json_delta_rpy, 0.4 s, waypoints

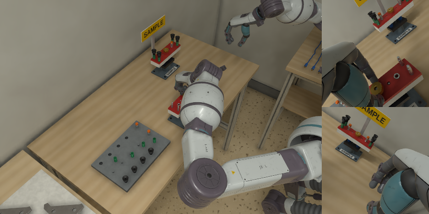R 690 -115 239, 0 0 -100, 99 15 0, 28, tips 21 34 153, 34 82 155, 9 82 154. L 676 259 149, 1 0 -100, -100 3 -1, 14, tips 21 -34 153, 23 -81 155, 9 -55 88. Camera 92 997 1123, 47 -47 -75, -71 -71 0

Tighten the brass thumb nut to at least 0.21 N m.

{"right": {"position": {"x": -0.1, "y": -0.2, "z": 0.0}, "thumb": {"thumb_x": 0.0, "thumb_y": 0.1, "thumb_z": 0.0}, "index": {"index_x": 0.0, "index_y": 0.1, "index_z": 0.0}, "middle": {"middle_x": 0.0, "middle_y": 0.1, "middle_z": 0.0}}, "left": {"position": {"x": 0.0, "y": -0.2, "z": 0.1}, "grip": 0.00, "thumb": {"thumb_x": -2.4, "thumb_y": -13.5, "thumb_z": -2.0}, "index": {"index_x": 3.9, "index_y": 13.9, "index_z": -2.9}, "middle": {"middle_x": 0.0, "middle_y": 0.0, "middle_z": -0.7}}}
